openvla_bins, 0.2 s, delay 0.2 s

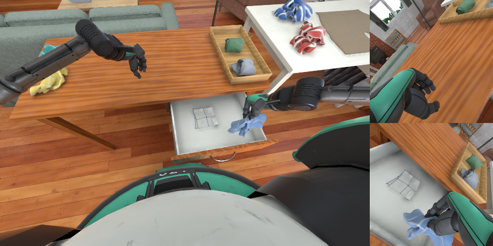R 259 -26 511, 3 61 79, -22 -77 60, 0, tips 11 39 124, 22 49 125, 4 53 126, -12 48 122, -28 49 109. L -188 -218 528, -2 42 91, -25 88 -41, 24, tips 15 -27 124, 21 -67 125, 4 -66 125, -13 -67 121, -28 -68 109. Base. Head -10 58. Camera 1274, 2 -42 -91

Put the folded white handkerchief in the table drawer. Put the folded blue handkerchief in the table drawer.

127 129 128 129 128 127 0 128 128 128 128 128 128 128 128 128 128 128 128 128 128 128 128 128 128 128 128 128 65 128 128 128 128 128 128 128 128 128 128 128 128 128 128 128 128 128 128 128 128
